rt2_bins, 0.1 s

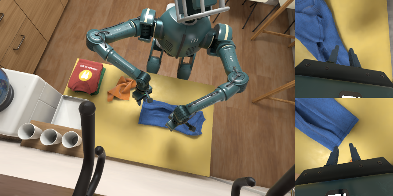R 448 -152 849, 25 5 -97, 76 -63 16, 34. L 560 52 872, 11 3 -99, 77 -63 7, 31. Base. Camera 750 -115 1796, -33 -1 -94, -20 98 6

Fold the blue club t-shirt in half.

0 125 128 128 130 122 116 177 128 117 129 130 125 116 176 128 128 128
